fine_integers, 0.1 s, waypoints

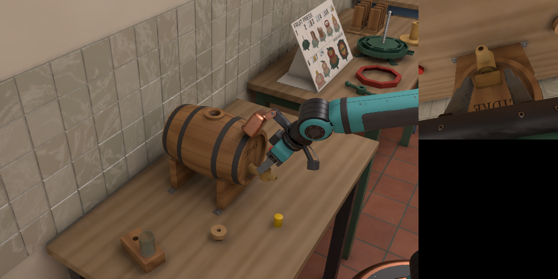R 550 152 147, 55 4 -84, -7 100 0, 53. Camera 56 1030 898, 52 -65 -56, -78 -62 -1
55020,15243,14663,-951,25609,257,5255

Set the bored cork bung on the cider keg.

54458,15627,16850,-954,25632,256,5255
